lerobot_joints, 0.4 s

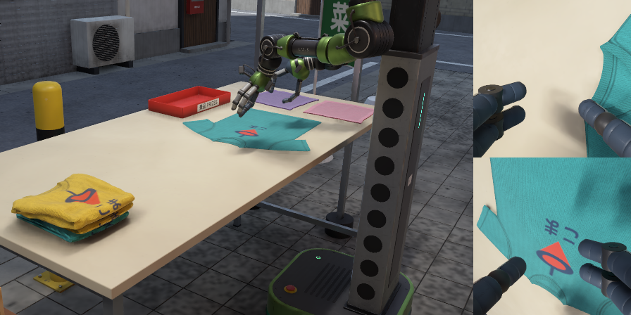R joints -33 -35 105 67 8 127, 343 -55 127, 44 36 -82, -81 -23 -54, 45, tips 0 -31 146, 12 31 147, -12 31 146. L joints -16 -29 114 2 -62 106, 346 227 128, 30 53 -79, 22 -85 -49, 45, tips 0 32 146, 12 -30 147, -12 -30 147. Torso joints 812. Base. Camera -496 1719 603, 46 -81 -35, -86 -51 4
{"right_j1.pos": -33.1, "right_j2.pos": -34.6, "right_j3.pos": 104.9, "right_j4.pos": 66.5, "right_j5.pos": 7.5, "right_j6.pos": 127.2, "right_grip.pos": 36, "right_thumb_x.pos": 0.0, "right_thumb_y.pos": -31.4, "right_thumb_z.pos": 145.6, "right_index_x.pos": 11.5, "right_index_y.pos": 30.8, "right_index_z.pos": 146.7, "right_middle_x.pos": -11.5, "right_middle_y.pos": 30.9, "right_middle_z.pos": 146.4, "left_j1.pos": -16.1, "left_j2.pos": -28.8, "left_j3.pos": 113.7, "left_j4.pos": 1.7, "left_j5.pos": -61.6, "left_j6.pos": 105.5, "left_grip.pos": 36, "left_thumb_x.pos": 0.0, "left_thumb_y.pos": 31.9, "left_thumb_z.pos": 145.6, "left_index_x.pos": 11.5, "left_index_y.pos": -30.4, "left_index_z.pos": 146.6, "left_middle_x.pos": -11.5, "left_middle_y.pos": -30.5, "left_middle_z.pos": 146.7, "t1.pos": 811.8, "forward.pos": 0.0, "left.pos": 0.0, "turn_left.pos": 0.0}

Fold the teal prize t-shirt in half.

{"right_j1.pos": -18.8, "right_j2.pos": -36.7, "right_j3.pos": 107.7, "right_j4.pos": 56.2, "right_j5.pos": -7.9, "right_j6.pos": 133.1, "right_grip.pos": 36, "right_thumb_x.pos": 0.0, "right_thumb_y.pos": -31.3, "right_thumb_z.pos": 145.6, "right_index_x.pos": 11.5, "right_index_y.pos": 31.0, "right_index_z.pos": 146.7, "right_middle_x.pos": -11.5, "right_middle_y.pos": 31.0, "right_middle_z.pos": 146.3, "left_j1.pos": -16.3, "left_j2.pos": -28.9, "left_j3.pos": 113.6, "left_j4.pos": 1.4, "left_j5.pos": -57.1, "left_j6.pos": 125.2, "left_grip.pos": 36, "left_thumb_x.pos": 0.0, "left_thumb_y.pos": 32.1, "left_thumb_z.pos": 145.6, "left_index_x.pos": 11.5, "left_index_y.pos": -30.9, "left_index_z.pos": 146.6, "left_middle_x.pos": -11.5, "left_middle_y.pos": -30.7, "left_middle_z.pos": 146.6, "t1.pos": 811.9, "forward.pos": 0.0, "left.pos": 0.1, "turn_left.pos": 0.0}
